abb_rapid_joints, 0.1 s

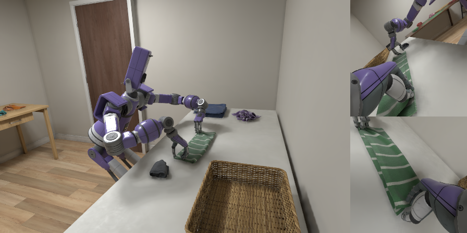R joints 94 56 -59 116 65 -79 29, 503 -185 808, -19 -9 -98, 89 41 -21, 29, tips 15 25 125, 21 69 125, 4 69 125, -13 70 122. L joints 99 60 -67 89 121 -71 -72, 511 213 807, 1 -17 -99, 0 99 -17, 0, tips 15 -37 124, 21 -50 125, 3 -53 126, -13 -47 122. Torso joints 290. Base. Camera 893 -1225 1393, -34 89 -30, 94 34 -5
T_ROB_R: MoveAbsJ [94.2,56.2,-58.9,116.2,65.0,-79.4,29.2], vmax, fine, tool0;
T_ROB_R: g_MoveTo 28.6;
T_ROB_R: Set_thumb [14.6,25.2,124.7];
T_ROB_R: Set_index [20.8,69.0,125.3];
T_ROB_R: Set_middle [4.0,68.6,125.3];
T_ROB_R: Set_ring [-12.5,69.8,121.8];
T_ROB_L: MoveAbsJ [98.7,60.5,-66.6,89.3,121.0,-70.8,-71.8], vmax, fine, tool0;
T_ROB_L: g_MoveTo 0.0;
T_ROB_L: Set_thumb [15.4,-37.4,124.4];
T_ROB_L: Set_index [21.3,-49.8,125.5];
T_ROB_L: Set_middle [3.1,-53.0,126.1];
T_ROB_L: Set_ring [-12.8,-47.4,122.0];
Set_torso [289.8];
Set_base [0.0,0.0,0.0];

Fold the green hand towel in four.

T_ROB_R: Set_thumb [14.8,25.1,124.7];
T_ROB_R: Set_middle [4.0,68.5,125.3];
T_ROB_L: MoveAbsJ [98.7,60.1,-66.6,88.5,121.4,-71.2,-72.0], vmax, fine, tool0;
T_ROB_L: Set_thumb [20.4,-77.3,102.0];
T_ROB_L: Set_index [17.9,-24.2,111.3];
T_ROB_L: Set_middle [4.8,-39.9,118.8];
T_ROB_L: Set_ring [-12.8,-47.2,121.9];
Set_base [0.0,0.1,0.0];
